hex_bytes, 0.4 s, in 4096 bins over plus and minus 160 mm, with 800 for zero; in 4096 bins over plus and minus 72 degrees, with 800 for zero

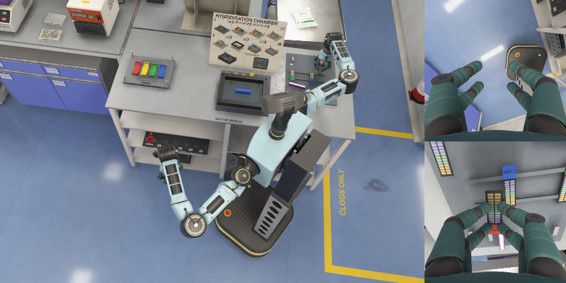R 676 1575 1374, 0 100 0, -97 0 23, 7, tips 19 -13 131, 19 10 132, -19 11 131, -19 -13 131. L -147 1498 647, 0 100 0, 63 0 78, 38, tips 19 27 131, 19 -27 131, -19 -27 131, -19 27 131. Base. Camera 1660, 2 88 48, 100 -3 0

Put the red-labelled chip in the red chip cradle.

9E7C0B71E800800800FFF800800800800800800800800800800800800800800800800800800AB2800800800800800800800800800800800800800800800
